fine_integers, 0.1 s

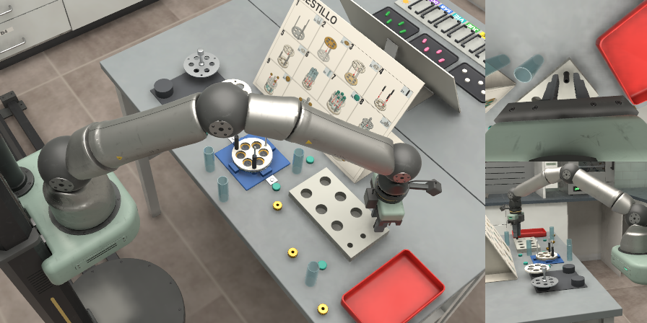R 553 -437 901, 0 0 -100, -57 -82 0, 28. Base. Camera -67 -767 2004, 35 47 -81, 81 -59 0
55316,-43662,90053,-29969,9405,52,2808,0,0,0

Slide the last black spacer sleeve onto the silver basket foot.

55316,-43669,90125,-29972,9405,46,708,2,7,0
